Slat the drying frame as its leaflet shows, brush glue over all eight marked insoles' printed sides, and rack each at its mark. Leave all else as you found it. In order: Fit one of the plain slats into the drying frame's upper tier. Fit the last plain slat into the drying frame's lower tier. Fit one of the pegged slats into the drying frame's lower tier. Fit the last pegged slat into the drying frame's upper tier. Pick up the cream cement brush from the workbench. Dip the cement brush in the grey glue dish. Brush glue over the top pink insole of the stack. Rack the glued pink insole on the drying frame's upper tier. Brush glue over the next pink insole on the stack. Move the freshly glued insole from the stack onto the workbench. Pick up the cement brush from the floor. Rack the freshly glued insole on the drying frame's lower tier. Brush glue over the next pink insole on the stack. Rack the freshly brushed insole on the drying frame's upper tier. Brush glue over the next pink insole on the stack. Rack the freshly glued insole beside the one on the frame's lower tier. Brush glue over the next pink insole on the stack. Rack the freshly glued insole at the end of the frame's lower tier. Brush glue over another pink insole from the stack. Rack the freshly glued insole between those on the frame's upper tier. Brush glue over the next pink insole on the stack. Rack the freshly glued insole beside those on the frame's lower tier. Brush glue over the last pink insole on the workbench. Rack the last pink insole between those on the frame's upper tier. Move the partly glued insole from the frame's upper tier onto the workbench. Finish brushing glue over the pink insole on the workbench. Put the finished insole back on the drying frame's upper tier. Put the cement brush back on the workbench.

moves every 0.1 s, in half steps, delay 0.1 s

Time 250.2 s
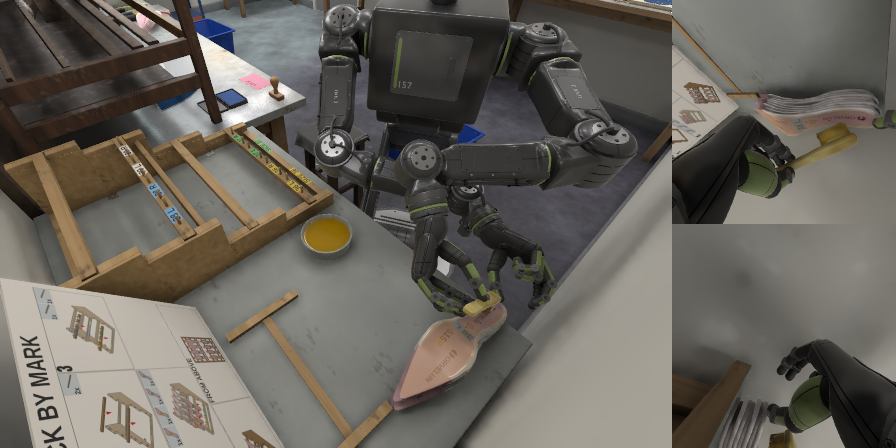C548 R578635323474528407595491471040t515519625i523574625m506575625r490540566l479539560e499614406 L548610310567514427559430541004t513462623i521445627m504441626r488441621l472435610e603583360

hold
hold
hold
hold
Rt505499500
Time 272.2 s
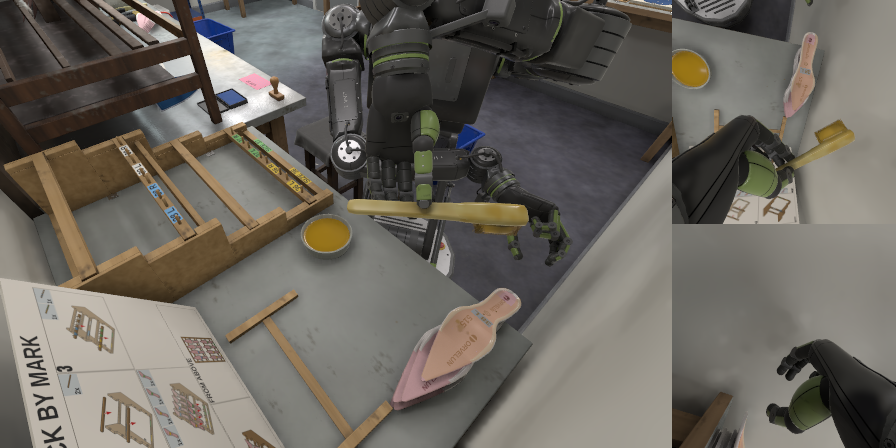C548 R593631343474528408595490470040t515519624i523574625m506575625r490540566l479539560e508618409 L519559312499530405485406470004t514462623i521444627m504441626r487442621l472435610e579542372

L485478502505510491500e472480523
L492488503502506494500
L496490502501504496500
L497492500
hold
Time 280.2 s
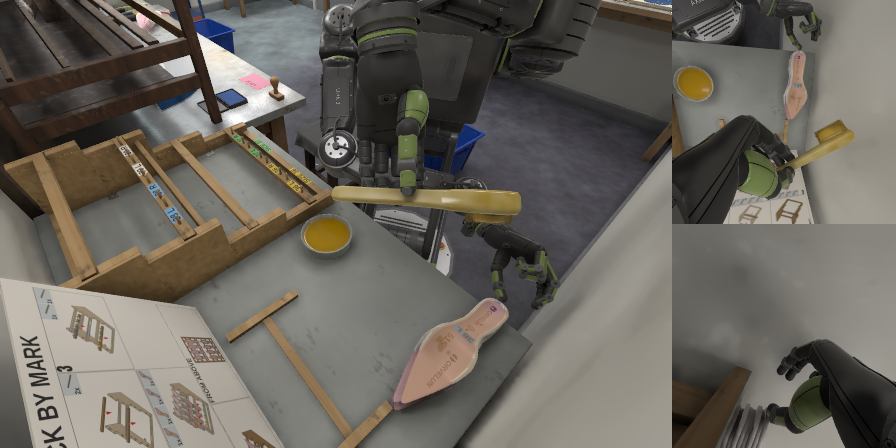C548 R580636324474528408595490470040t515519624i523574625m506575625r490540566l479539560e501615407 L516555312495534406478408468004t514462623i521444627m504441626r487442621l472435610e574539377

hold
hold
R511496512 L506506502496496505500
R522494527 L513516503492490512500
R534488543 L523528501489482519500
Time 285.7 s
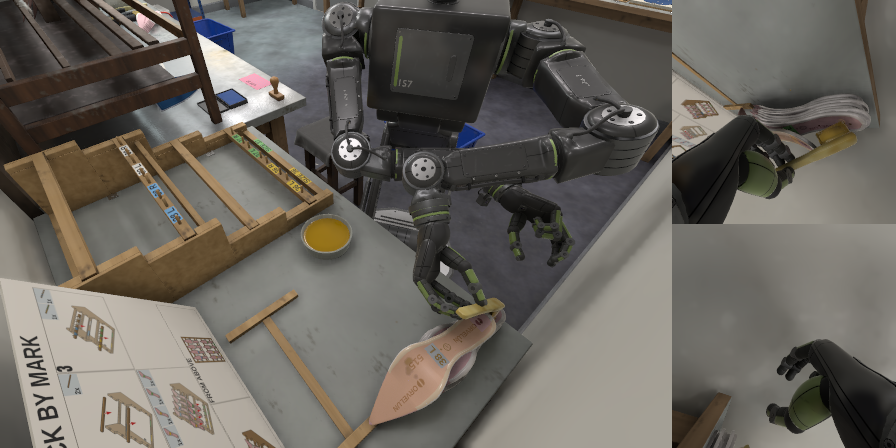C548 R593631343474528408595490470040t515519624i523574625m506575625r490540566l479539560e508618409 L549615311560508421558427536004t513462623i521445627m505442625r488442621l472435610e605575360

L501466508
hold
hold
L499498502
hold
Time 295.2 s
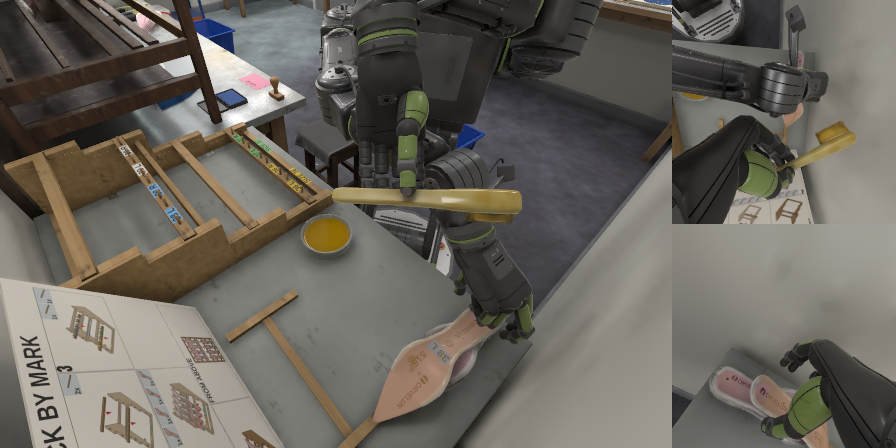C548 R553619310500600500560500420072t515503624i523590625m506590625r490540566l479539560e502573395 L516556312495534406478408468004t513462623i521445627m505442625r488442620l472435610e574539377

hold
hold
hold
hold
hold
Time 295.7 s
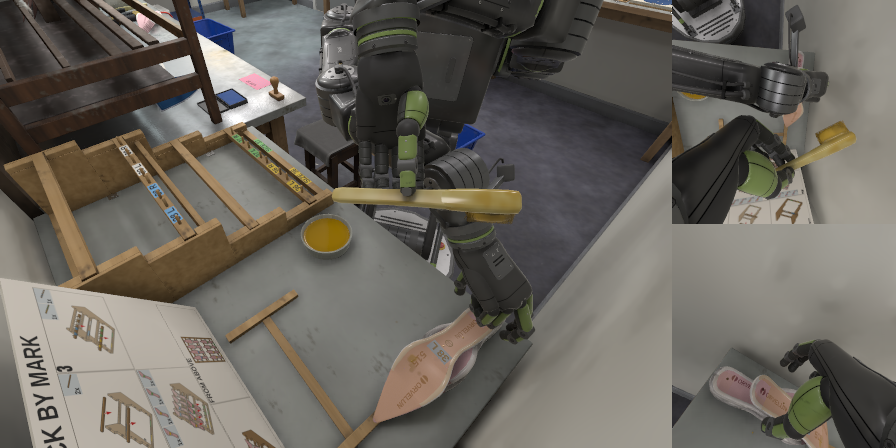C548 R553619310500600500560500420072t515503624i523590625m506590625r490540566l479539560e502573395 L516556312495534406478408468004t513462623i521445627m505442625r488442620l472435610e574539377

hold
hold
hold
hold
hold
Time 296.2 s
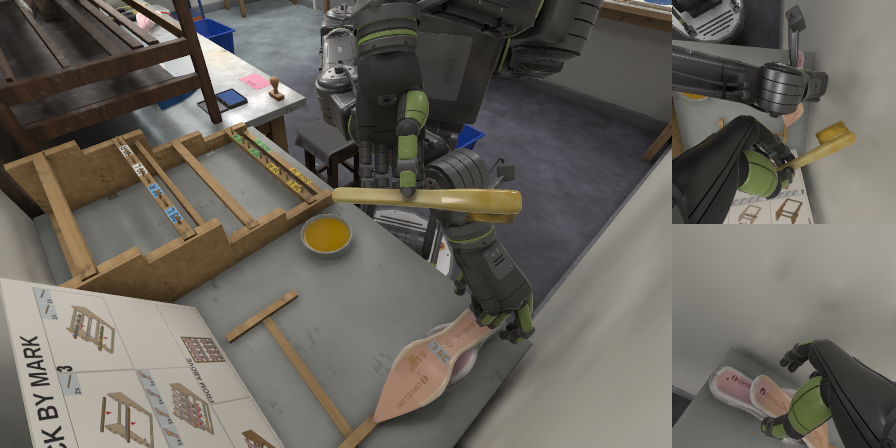C548 R553619310500600500560500420072t515503624i523590625m506590625r490540566l479539560e502573395 L516556312495534406478408468004t513462623i521445627m505442625r488442620l472435610e574539377

hold
hold
hold
hold
hold
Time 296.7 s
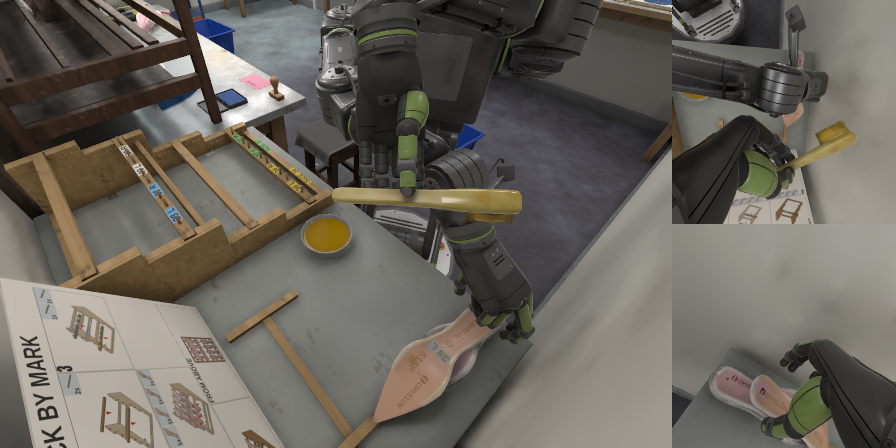C548 R553619310500600500560500420072t515503624i523590625m506590625r490540566l479539560e502573395 L516556312495534406478408468004t513462623i521445627m505442625r488442620l472435610e574539376

hold
hold
hold
hold
R499514502
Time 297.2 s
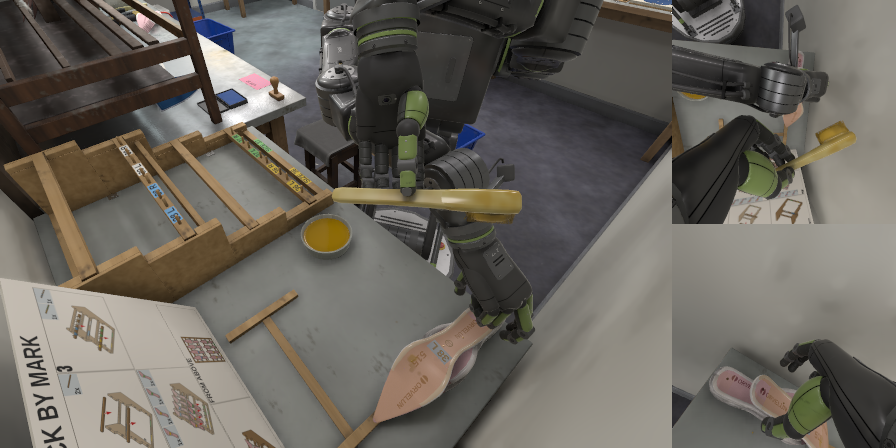C548 R553619310500600500560500420072t515503624i523590625m506590625r490540566l479539560e502573395 L516556312495534406478408468004t513462623i521445627m505442625r488442620l472435610e574539376

R497532500500502500500
R497538500
R497534500
R499526502
R500520503
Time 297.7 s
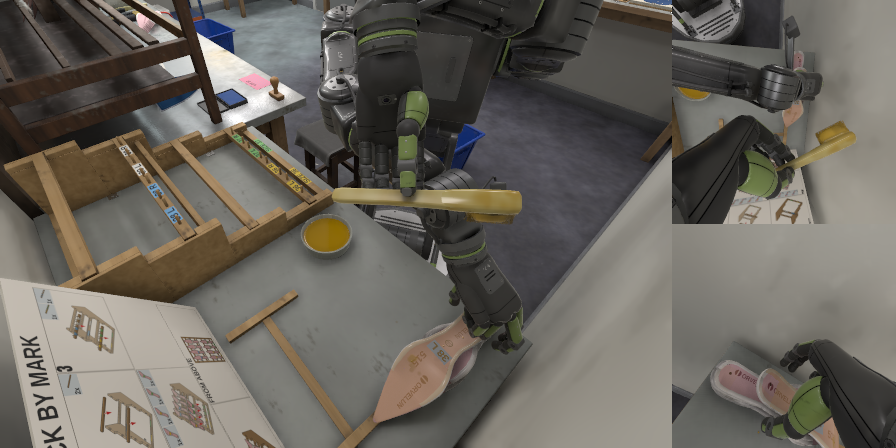C548 R553628309500600500559500419072t515503624i523590625m506590625r490540566l479539560e503578395 L516556312495534406478408468004t513462623i521445627m505442625r488442620l472435610e574539377

R500508503
hold
hold
hold
R499498504
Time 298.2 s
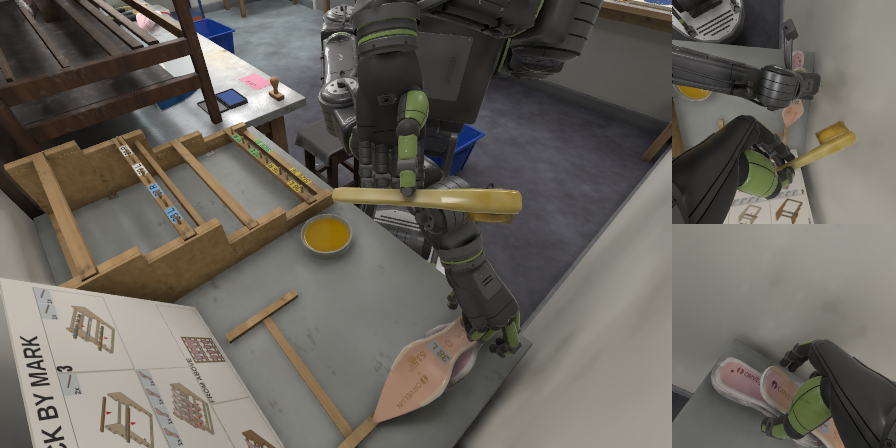C548 R553629309500600500559500419072t515503624i523590625m506590625r490540566l479539560e504579395 L516556312495534406478408468004t513462623i521445627m505442625r488442620l472435610e574539377

Rt501509500i498493500m498493500
Rt502515500i498487500m498490500
Rm498490500
Ri499491500m499491500
Rm500493500
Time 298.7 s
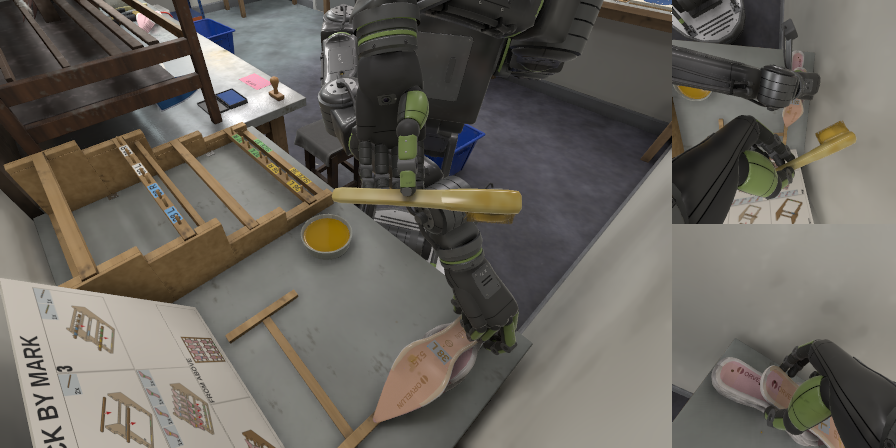C548 R553629309500600500559500419048t517516624i521578625m504580625r490540566l479539560e503579395 L516556312495534406478408468004t513462623i521445627m505442625r488442620l472435610e574539376

Rt500503500i499494500
Rt500505500i499493500m500496500
Rt500508500i499492500m500495501
Rt500510499i500491499
Rt500513499m501495500
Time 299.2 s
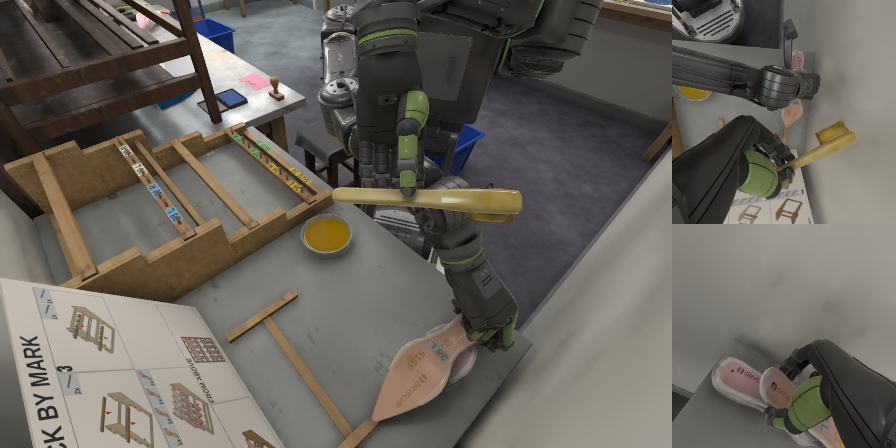C548 R553629309500600500559500419045t517515625i520575626m504575626r490540566l479539560e503579395 L516556312495534406478408468004t513462623i521445627m505442625r488442620l472435610e574539377

Rt501515498i501493498m501495498
hold
hold
hold
R511500509495500506500
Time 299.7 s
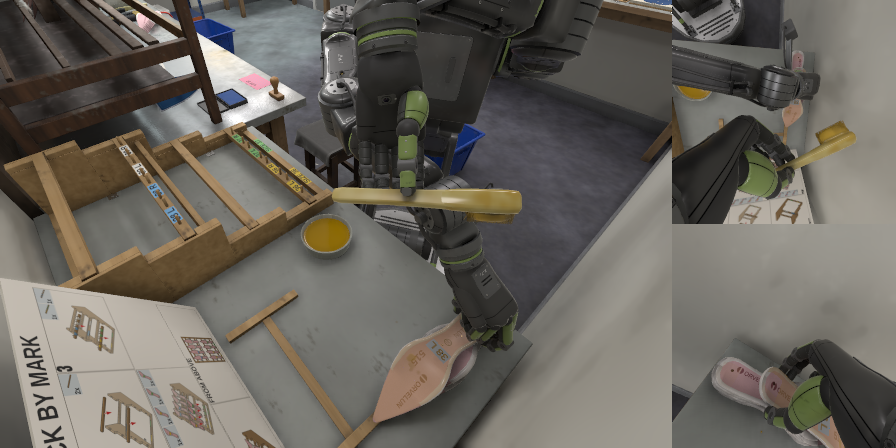C548 R553629309500600500559500419044t517516625i522575625m505575626r490540566l479539560e503579395 L516556312495534406478408468004t513462623i521445627m505442625r488442620l472435610e574539377

R520502517489498512500
R526504522487498515500
R526506522487498515500
R524508521491498513500e503488500
R523508520495498509500
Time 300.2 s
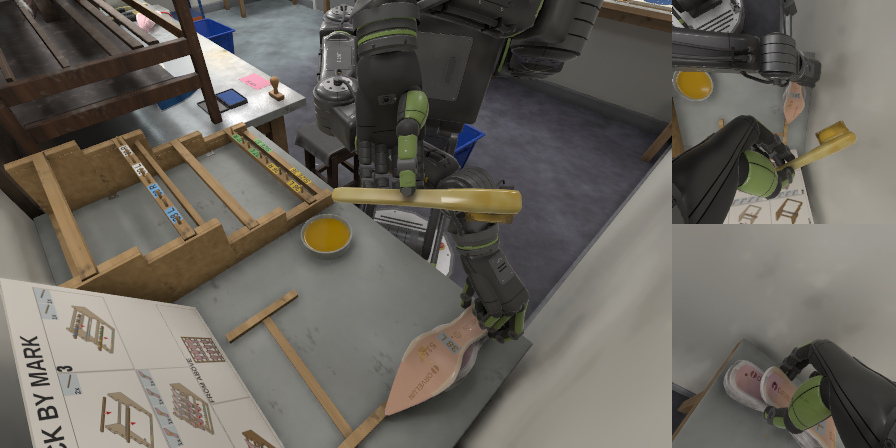C548 R558631313487599490560500420044t517516625i522575625m505575626r490540566l479539560e501577395 L516556312495534406478408468004t513462623i521445627m505442625r488442620l472435610e574539376

R521510518496498505500
R518512519497498503500 L500498503
R518510519497498503500
R518510516
R511506509499498502500
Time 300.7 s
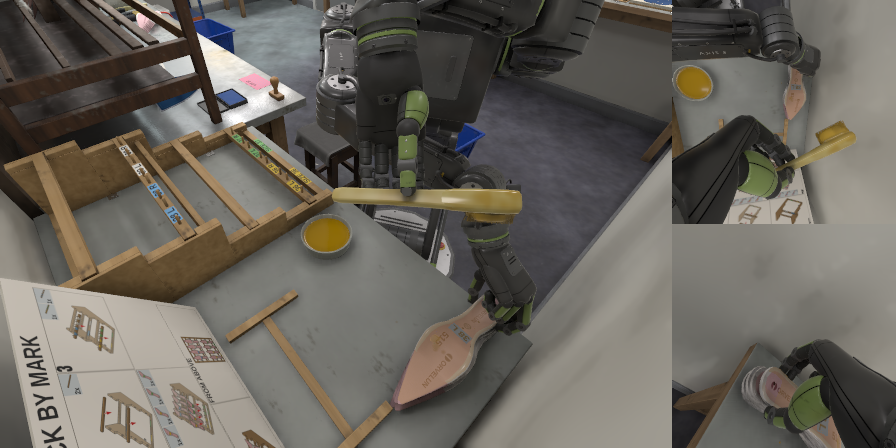C548 R563634317484598487562499421044t517516625i522575625m505575626r490540566l479539560e502578395 L516555312495534406478408468004t513462623i521445627m505442625r488442620l472435610e574539376

R503500505
hold
hold
hold
hold
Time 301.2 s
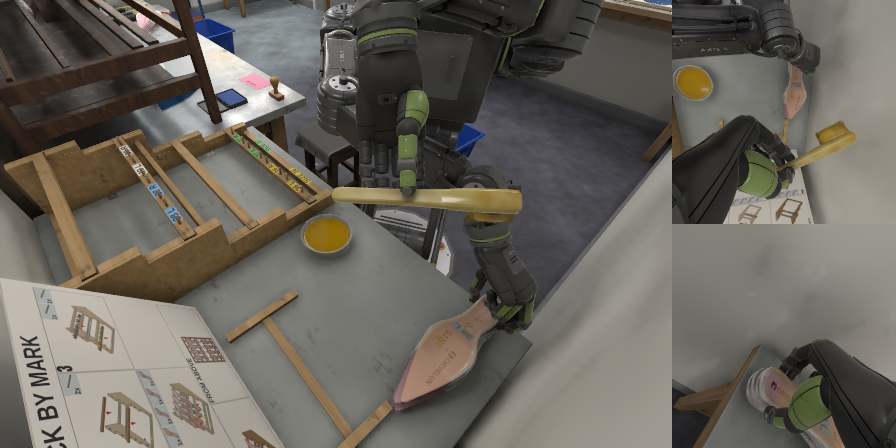C548 R564635318484598486562499422044t517516625i522575625m505575626r490540566l479539560e502578395 L516555312495534406478408468004t513462623i521445627m505442625r488442620l472435610e574539376

hold
hold
hold
hold
hold
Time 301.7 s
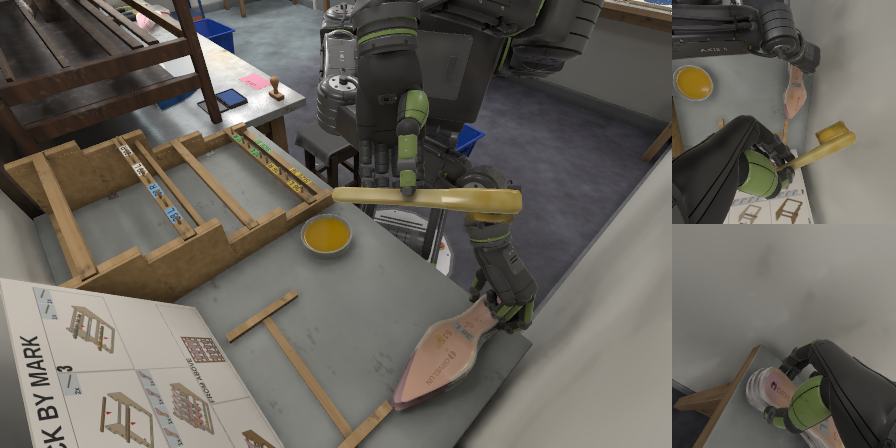C548 R564635318484598486562499422044t517516625i522575625m505575626r490540566l479539560e502578395 L516555312495534406478408468004t513462623i521445627m505442625r488442620l472435610e574539376

hold
hold
hold
hold
hold
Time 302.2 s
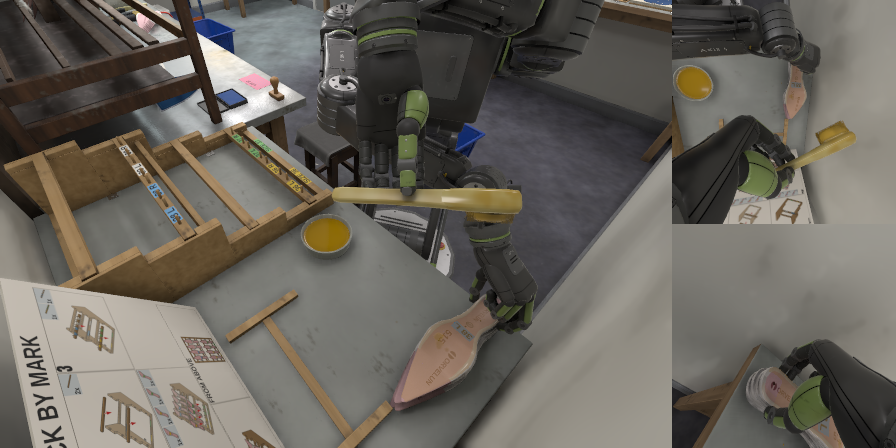C548 R564635318484598486562499422044t517516625i522575625m505575626r490540566l479539560e502578395 L516555312495534406478408468004t513462623i521445627m505442625r488442620l472435610e574539376

hold
hold
hold
hold
hold
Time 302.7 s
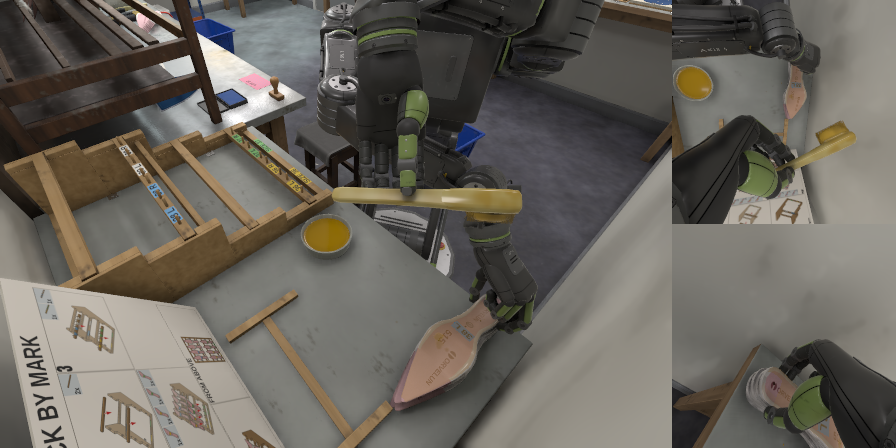C548 R564635318484598486562499422044t517516625i522575625m505575626r490540566l479539560e502578395 L516555312495534406478408468004t513462623i521445627m505442625r488442620l472435610e574539376

hold
hold
hold
hold
Rt498492500i500508500m500508500
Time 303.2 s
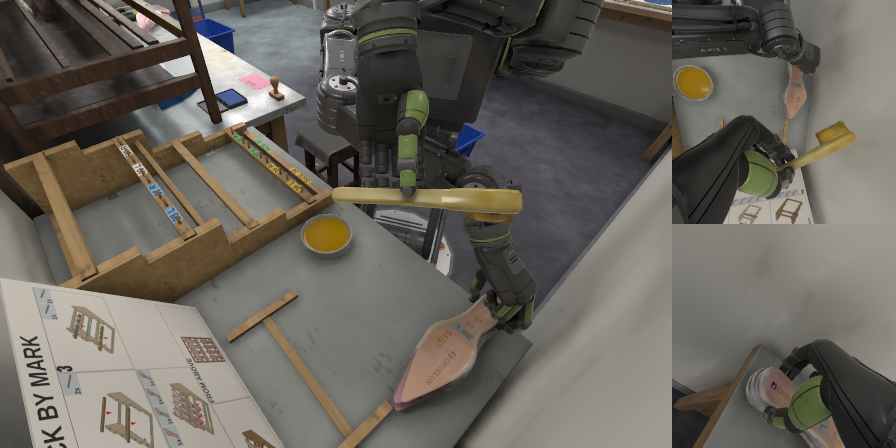C548 R564635318484598486562499422044t517516625i522575625m505575626r490540566l479539560e502578395 L516555312495534406478408468004t513462623i521445627m505442625r488442620l472435610e574539376

Rt497484499i500513500m500510500
Rt496482498i500514500m501510500
Rt498490499i500510500m500509500
Rt499502500i499501500m500503500
Rt501508501i499497500m499500500
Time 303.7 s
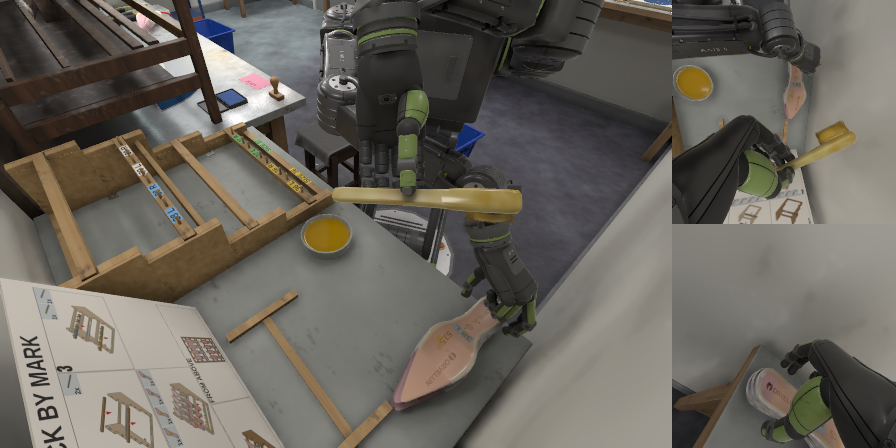C548 R564635318484598486562499422073t514501624i522590625m505588626r490540566l479539560e502578395 L516555312495534406478408468004t513462623i521445627m505442625r488442620l472435610e574539376

Rt501508501
Rt501505500
Ri500499500
hold
hold
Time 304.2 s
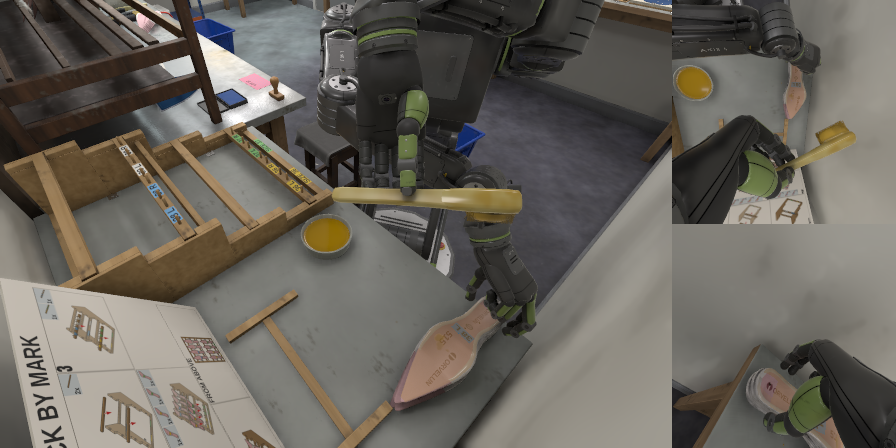C548 R564635318484598486562499422062t515509624i521586625m504586626r490540566l479539560e502578395 L516555312495534406478408468004t513462623i521445627m505442625r488442620l472435610e574539376

hold
hold
R500492503
R500474503
R497454500499500502500
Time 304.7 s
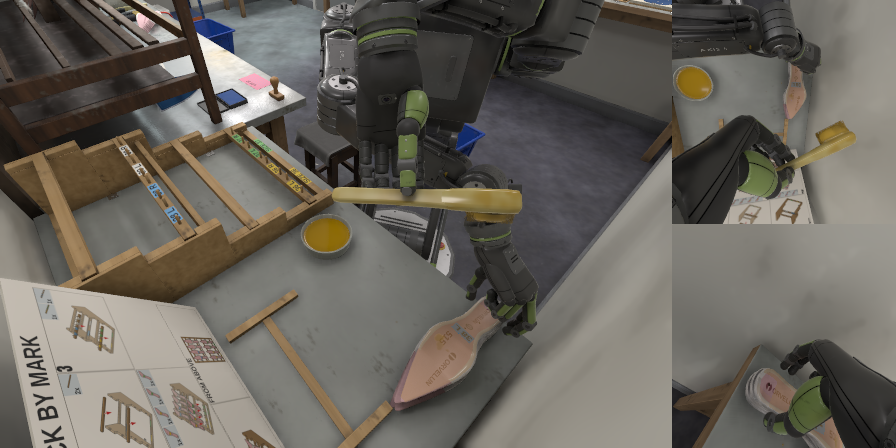C548 R564633318484598486562499422062t515509624i521586625m504586626r490540566l479539560e502577395 L516555312495534406478408468004t513462623i521445627m505442625r488442620l472435610e574539376

R482448493494498510500
R469456486490498518500
R477474490492498512500
hold
hold
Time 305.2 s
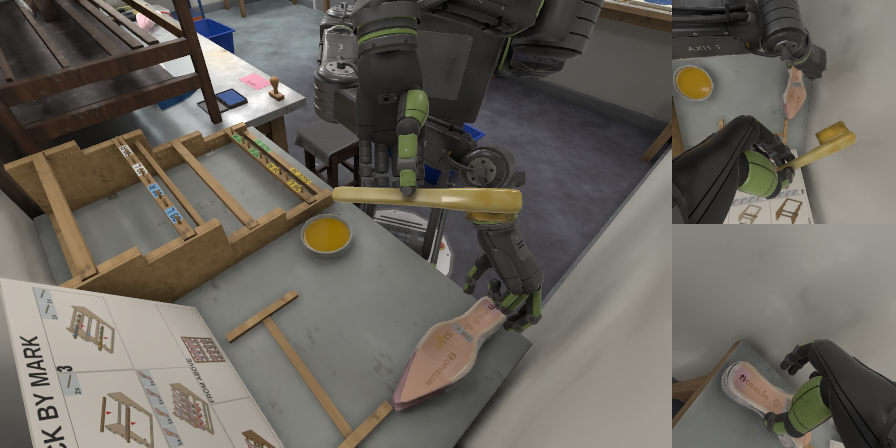C548 R559624315476595481564501423062t515509624i521586625m504586626r490540566l479539560e501571395 L516555312495534406478408468004t513462623i521445627m505442625r488442620l472435610e574539376

hold
R491496498496500507500t500506500i503495500m502494500
R482494493494498510500t500512500i503489500m502488500
R486496495495498506500i502489500m502488500
R494498500497500503500t500510500i500488500m501487500
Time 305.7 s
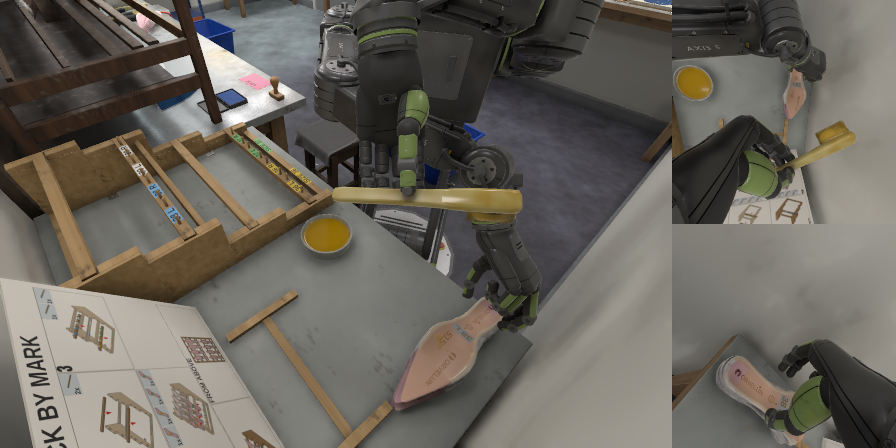C548 R557623313472593478564501423043t515518624i524577625m506576626r490540566l479539560e500571395 L516555312495534406478408468004t513462623i521445627m505442625r488442620l472435610e574539376

Rt500510500i500488500m500487500
Rt500509500i500488500m500488500
Rt500509500i500495500m500494500
Rt500504500i500495500m500497500
Rt500501500i500499500
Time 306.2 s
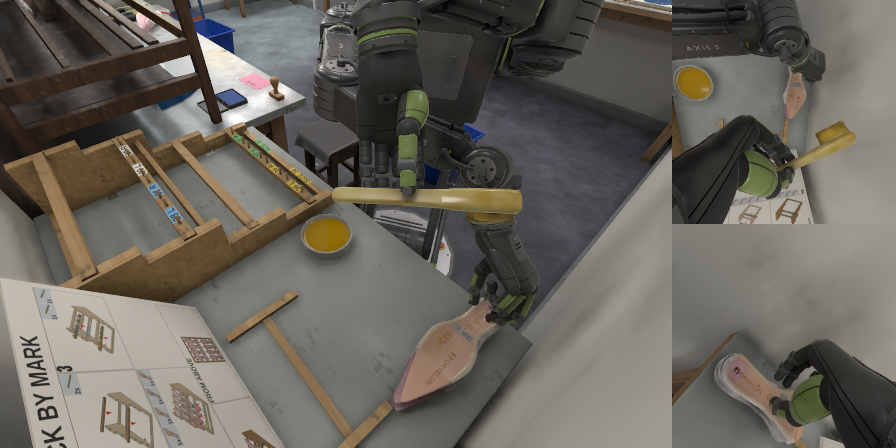C548 R557624313471593477564501423018t515531625i524564626m506562626r490540566l479539560e500571395 L516555312495534406478408468004t513462623i521445627m505442625r488442620l472435610e574539376

Rt501504498i500495499m500496498r500500499l500500499
R494504500t500502500i500499500m500499500r500501500l501500500
R490514496r500501500e500522497
R487518494502502501500r500500501e502526501
R488518495m500501500e506526500
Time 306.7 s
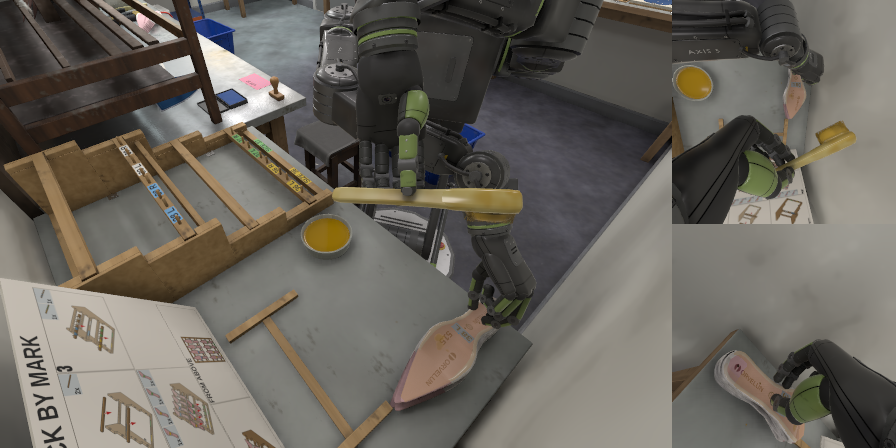C548 R555626312471593478564502423014t515532624i524561626m506561626r490541566l479539560e500574395 L516556312495534406478408468004t513462623i521445627m505442625r488442620l472435610e574539377

R494510498
hold
hold
hold
hold
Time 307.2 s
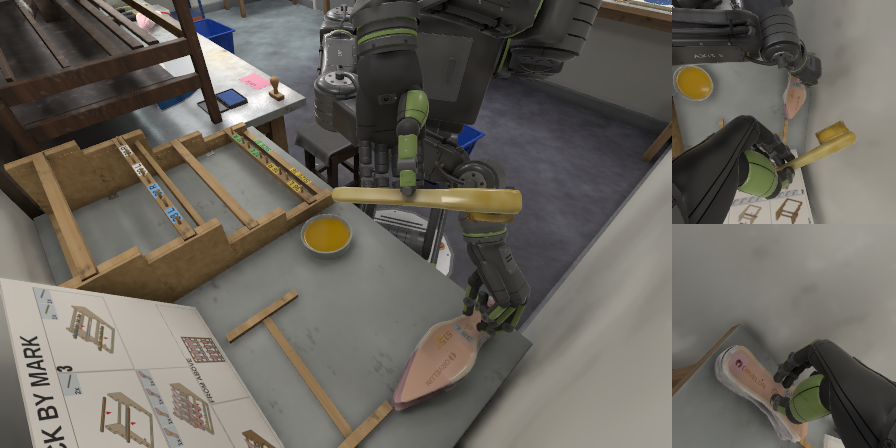C548 R554628312470593478564502423014t515532625i524561626m506562626r490540567l479539560e501576395 L516555312495534406478408468004t513462623i521445627m505442625r488442620l472435610e574539377

R500500503
R500504503
R500508503
R499506502
R499506502
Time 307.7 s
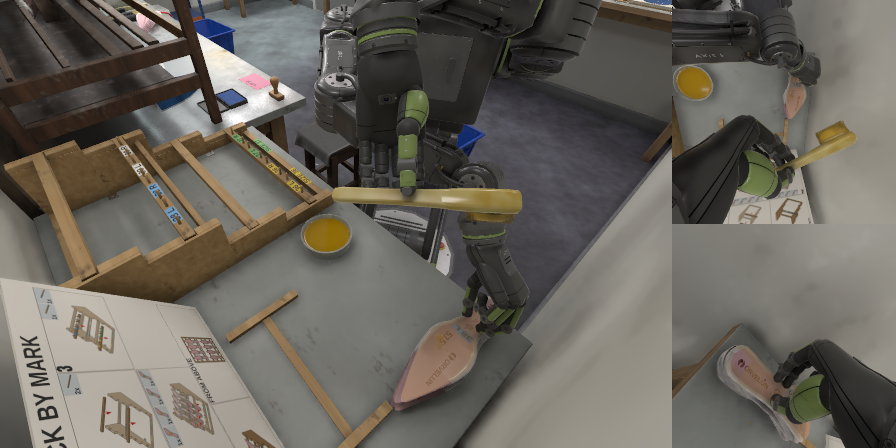C548 R554630312470593478563502423014t515532625i524561626m506562626r490540567l479539560e501577395 L516555312495534406478408468004t513462623i521445627m505442625r488442620l472435610e574539377

R500506503
R500506503
R500506503
R500498503
hold
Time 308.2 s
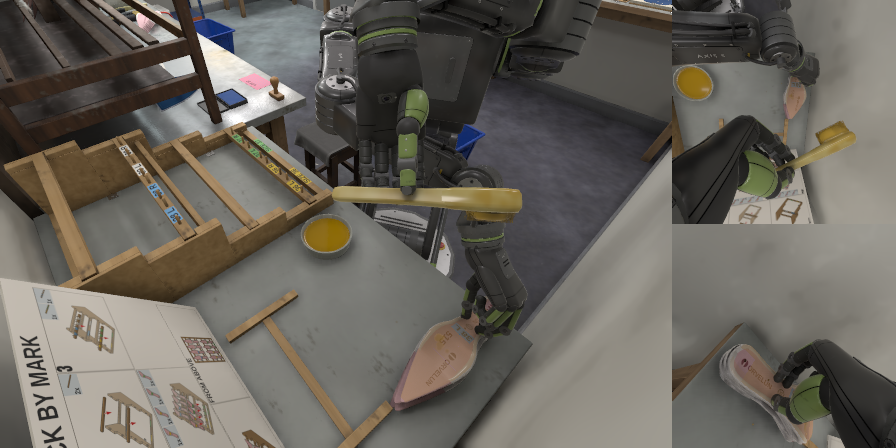C548 R554631312470593478563502423014t514533624i524561626m506562626r490540567l479539560e501578395 L516555312495534406478408468004t513462623i521445627m505442625r488442620l472435610e574539377

hold
hold
hold
hold
hold
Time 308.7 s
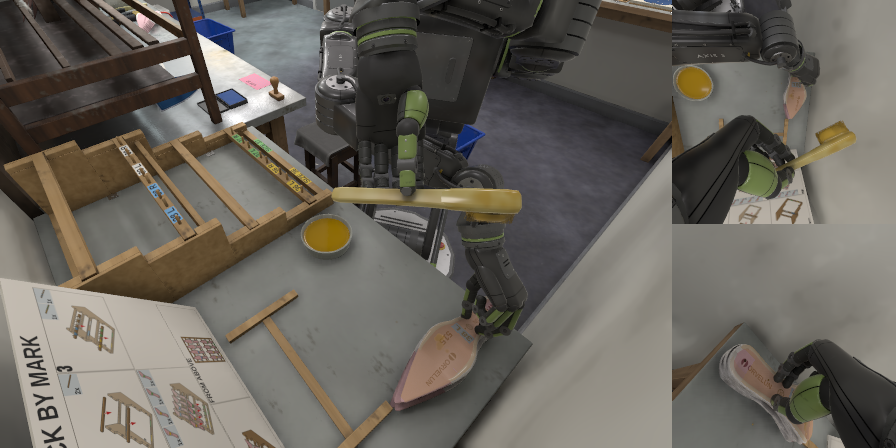C548 R554631312470593478563502423014t515532625i524561626m506562626r490540567l479539560e501578395 L516555312495534406478408468004t513462623i521445627m505442625r488442620l472435610e574539377

R499492502
R497488503
hold
R500496503
hold
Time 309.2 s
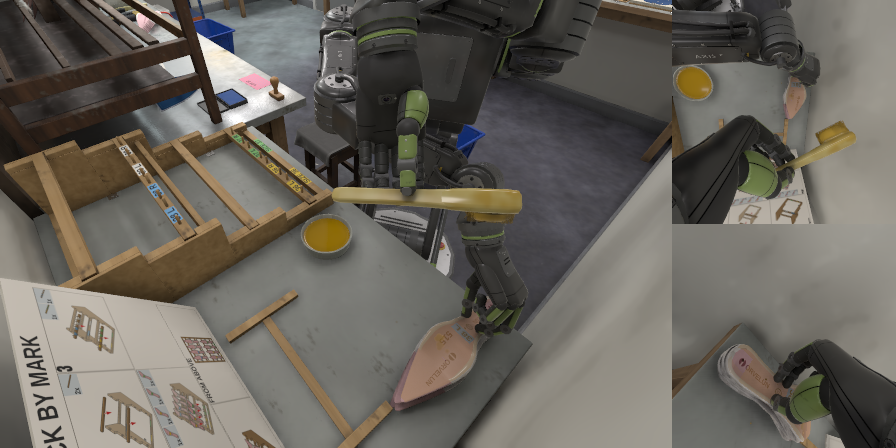C548 R554630312470593478563502423014t515532625i524561626m506562626r490540567l479539560e501577395 L516555312495534406478408468004t513462623i521445627m505442625r488442620l472435610e574539377

hold
hold
Rt499486500i497506500m498507499
Rt498481500i497507500
Rt498481500i497508500m498507500
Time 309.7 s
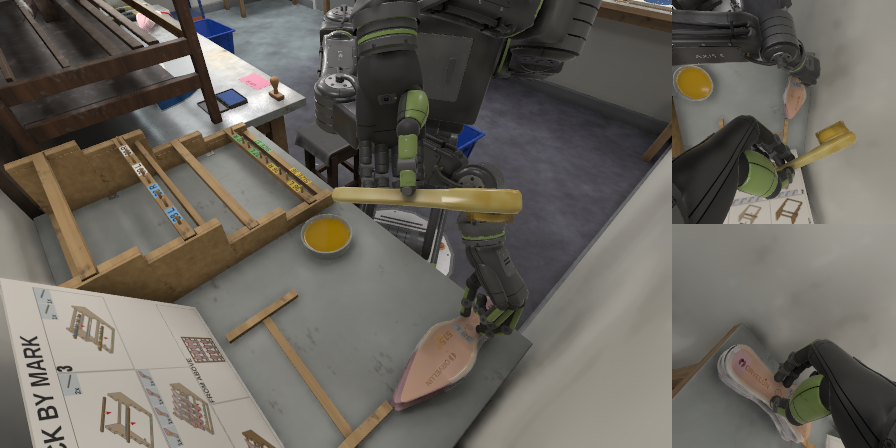C548 R554630312470593478563502423029t514522625i521566626m505566625r490540567l479539560e501577395 L516555312495534406478408468004t513462623i521445627m505442625r488442620l472435610e574539377

Ri499509500m499509500
Ri500509500m500510500
Ri500510500m500510500
Ri500510500m500510501
hold
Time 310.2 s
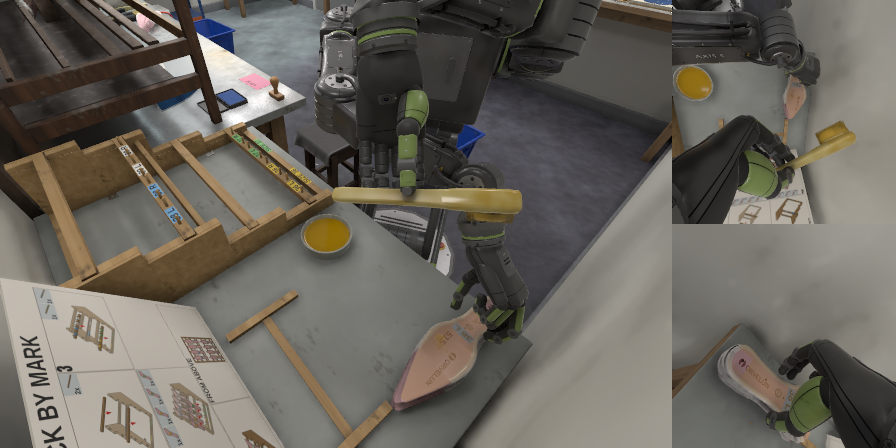C548 R554630312470593478563502423053t512511625i521580626m504580625r490540567l479539560e501577395 L516555312495534406478408468004t513462623i521445627m505442625r488442620l472435610e574539377

Rm500504500
hold
hold
hold
hold
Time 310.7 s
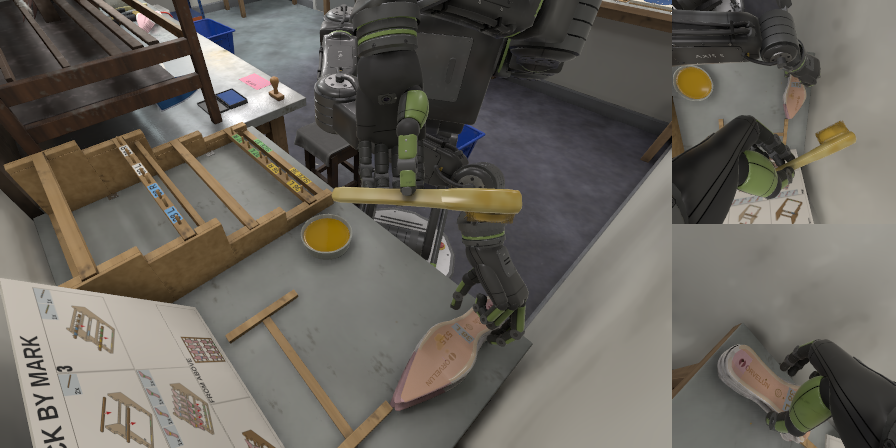C548 R554630312470593478563502423058t512511625i521584626m504584625r490540567l479539560e501577395 L516555312495534406478408468004t513462623i521445627m505442625r488442620l472435610e574539377

hold
R499504502502500501500
R496512499
R496514499
R496512499499500502500
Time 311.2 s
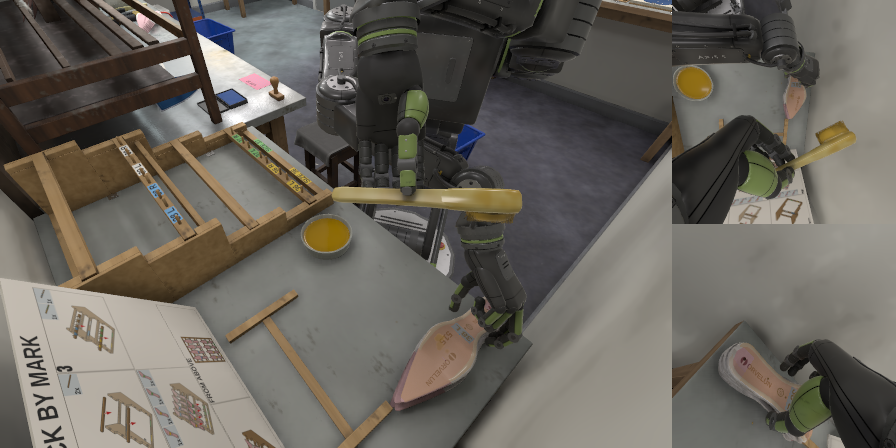C548 R553632311470593479563503423058t512511625i521584626m504584625r490540567l479539560e501578395 L516555312495534406478408468004t513462623i521445627m505442625r488442620l472435610e574539377

hold
hold
hold
hold
hold
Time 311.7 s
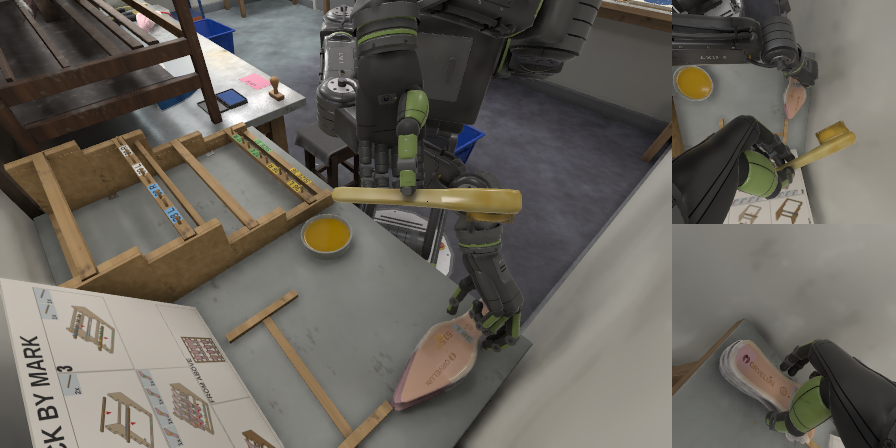C548 R553633311469593479563503423058t512511625i521584626m504584625r490540567l479539560e502579395 L516555312495534406478408468004t513462623i521445627m505442625r488442620l472435610e574539377

Rt501510500i500489500m500491500
hold
Rm500491500
Rt501506499i501493499m500494500
Rt502509498i501491498m500491499
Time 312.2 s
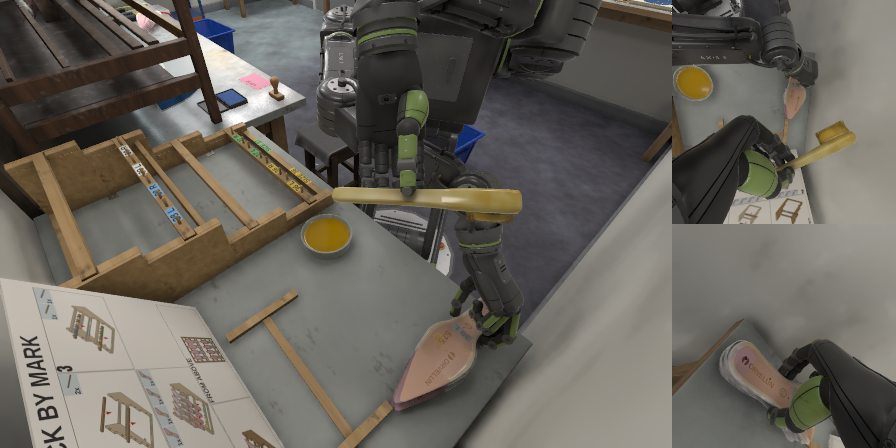C548 R553633311469593479563503423044t513517625i521575626m504576626r490540567l479539560e502579395 L516555312495534406478408468004t513462623i521445627m505442625r488442620l472435610e574539377

Rt503513498i501489498m500490499
Rt503516497i500488497m499489498
Rt503520497i499488498m499489498
Rt503521496m500489496
Ri498490498m501490496
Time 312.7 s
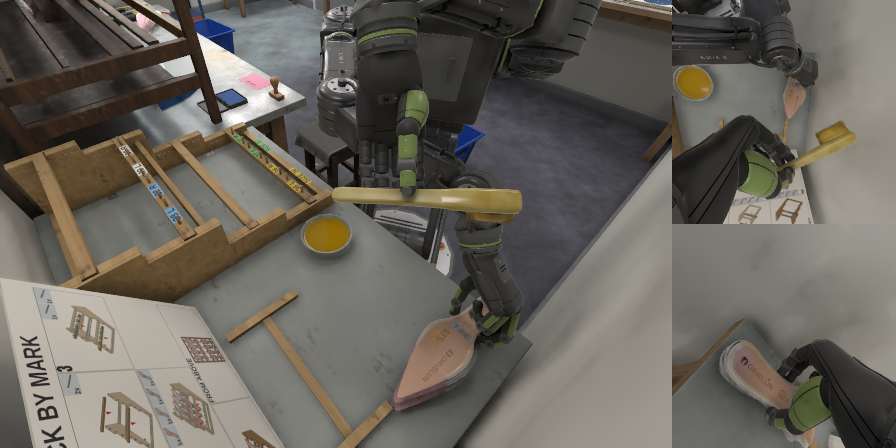C548 R553633311469593479563503423042t515515625i521572625m503572626r490540567l479539560e502579395 L516555312495534406478408468004t513462623i521445627m505442625r488442620l472435610e574539377

hold
hold
hold
hold
hold
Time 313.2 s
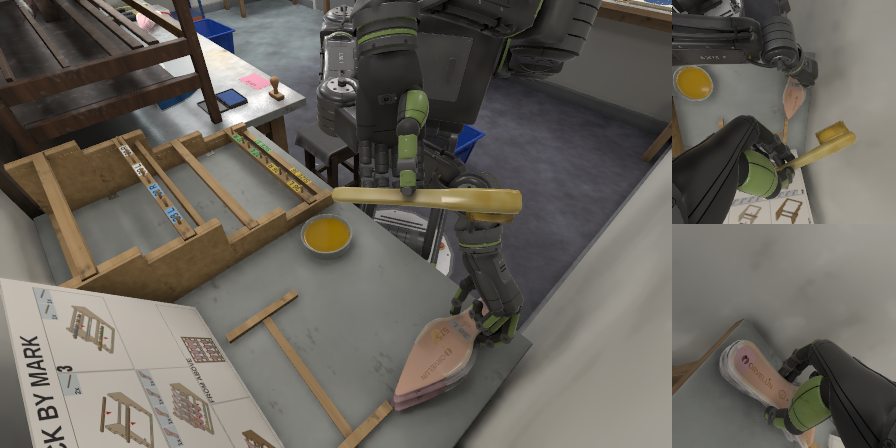C548 R553633311469593479563504423042t516516625i520572625m504572625r490540567l479539560e502579395 L516555312495534406478408468004t513462623i521445627m505442625r488442620l472435610e574539377

hold
hold
hold
hold
hold
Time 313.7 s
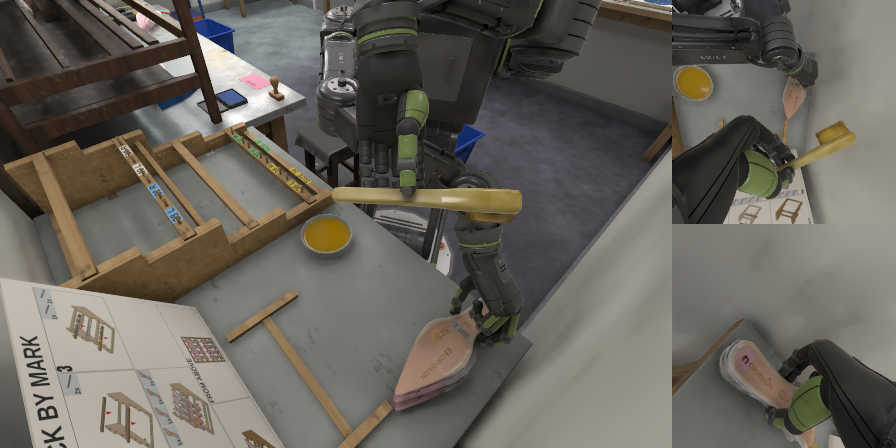C548 R553633311469593479563503423042t516516625i520572625m504572625r490540567l479539560e502579395 L516555312495534406478408468004t513462623i521445627m505442625r488442620l472435610e574539377

hold
hold
hold
hold
hold
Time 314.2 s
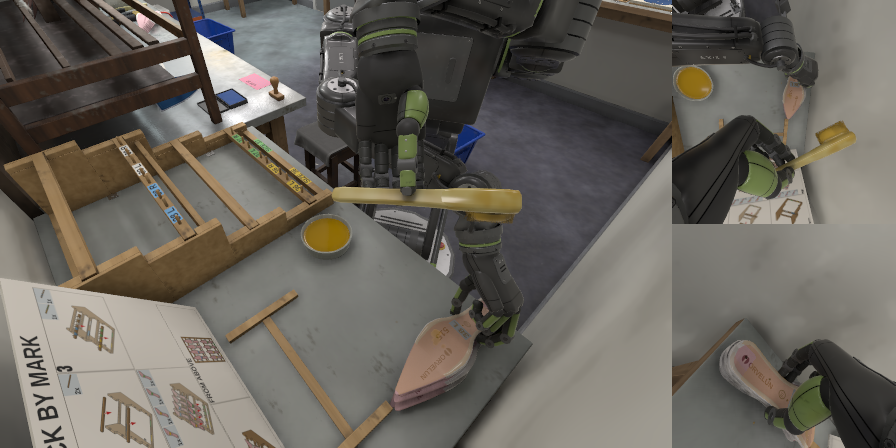C548 R553633311469593479563503423042t517516625i520572625m504572625r490540567l479539560e502579395 L516555312495534406478408468004t513462623i521445627m505442625r488442620l472435610e574539377

hold
hold
hold
hold
hold
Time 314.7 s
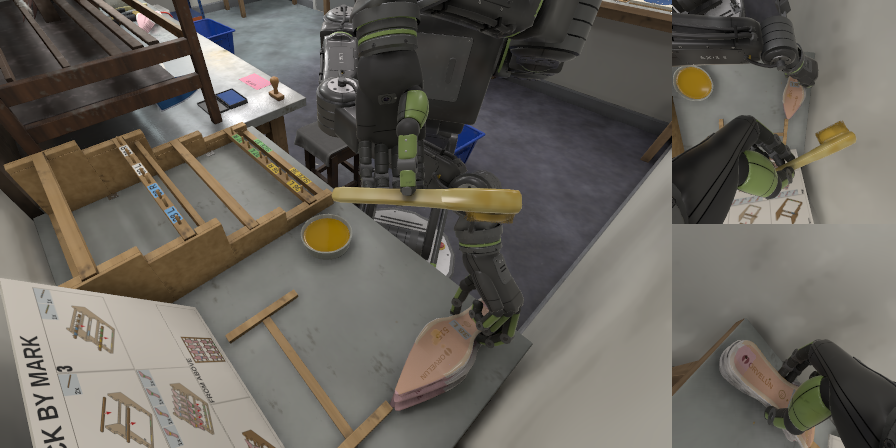C548 R553633311469593479563503423042t517516625i520572625m504572625r490540567l479539560e502579395 L516555312495534406478408468004t513462623i521445627m505442625r488442620l472435610e574539377

hold
hold
hold
hold
R500486503
